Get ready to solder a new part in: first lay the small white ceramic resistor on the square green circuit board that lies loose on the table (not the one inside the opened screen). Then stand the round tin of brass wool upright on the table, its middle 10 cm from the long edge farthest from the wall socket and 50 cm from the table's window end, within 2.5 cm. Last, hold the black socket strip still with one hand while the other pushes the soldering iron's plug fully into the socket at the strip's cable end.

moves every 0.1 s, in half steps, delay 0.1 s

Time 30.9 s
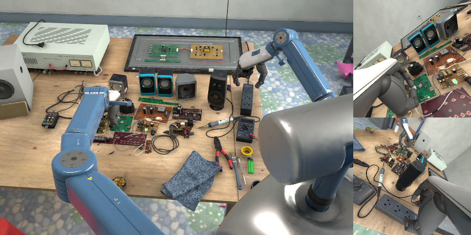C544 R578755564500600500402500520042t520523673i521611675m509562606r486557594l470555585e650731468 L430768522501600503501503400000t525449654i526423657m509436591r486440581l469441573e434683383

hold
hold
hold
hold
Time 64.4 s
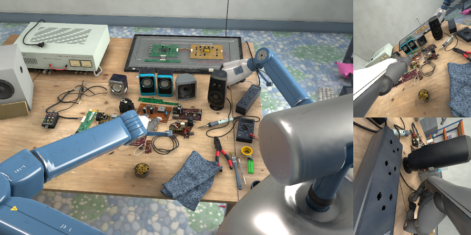C544 R557778592479582553407500464018t524539654i524594656m509562605r486557594l470556584e632734472 L467740453500600500509500400042t579352605i538297637m506282645r475294639l443325621e404645337

R497502503
R500502500
hold
hold
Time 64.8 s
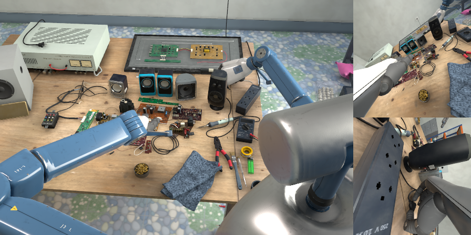C544 R556779593477582552408500460018t524539655i524595656m509562606r486557594l470556585e630732473 L467740453500600500509500400042t579352605i538297637m506282645r475294639l443325621e404645337

hold
R501500497500500504500
R501500497498500507500t501502500i500499501
R501502497498500507500t501505500i500496500
R501502497i500495500
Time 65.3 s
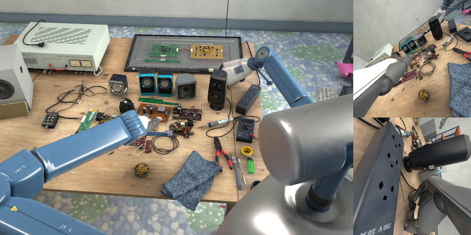C544 R556779593475582552408497460018t523539655i524595657m509562606r486557594l470556585e630733473 L467740453500600500509500400042t579352605i538297637m506282645r475294639l443325621e404645337

Ri500495500
Ri500495500
Rt501499500i500499499r500500499l500500499
Rt501501499i500497498m500500497r500500497l500500497
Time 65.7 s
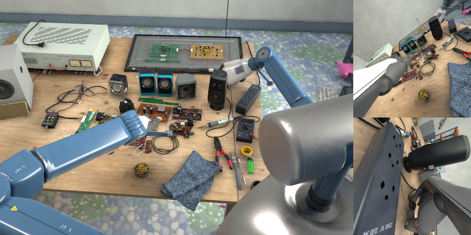C544 R556779593474582552408496460013t523542655i524591657m509562605r486557594l470556585e630733473 L467740453500600500509500400042t579352605i538297637m506282645r475294639l443325621e404645337

Rt502503498i501496497m500499495r500500496l501500496
Rt502503499r500500496l501501496
Rt502505499i501495498m500500495r500500496l501501496
Rm500500495r500500496l501501496
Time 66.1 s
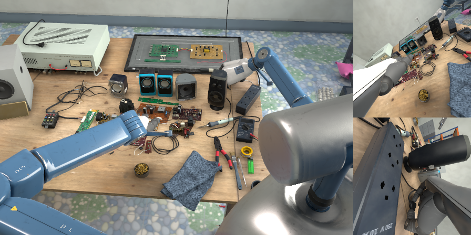C544 R556779593474582552408496460013t523541654i525590656m509561601r486557589l470556580e629733473 L467740453500600500509500400042t579352605i538297637m506282645r475294639l443325621e404645337

R501500497r500501496
Rm500500496r500501496l500501497
Rm500500496r500501496l500501497
R503494497496502500500t502506498i501494498m500500496r499501496l500501497 L512500502502502499500
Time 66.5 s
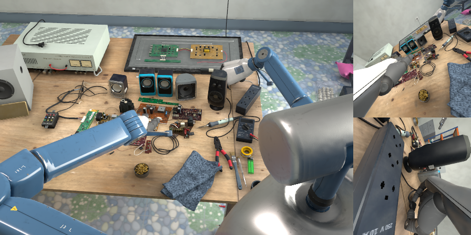C544 R556779593474582552408496460013t523541654i525590656m509561595r486558584l470558576e630733473 L467740453500600500509500400042t579352605i538297637m506282645r475294639l443325621e404645337

R504484494489506500500m500501496r499501497l500501497 L529504508506504500500
R508474493481512501500t502506499r499501497 L556512517511508500500
R511468489475516501500t500503499i500497499m500502498r500502498 L583518525513510499500e514536552
R515468488470520501500t500504499i500496499m500502499 L601520531516512498500e521542563
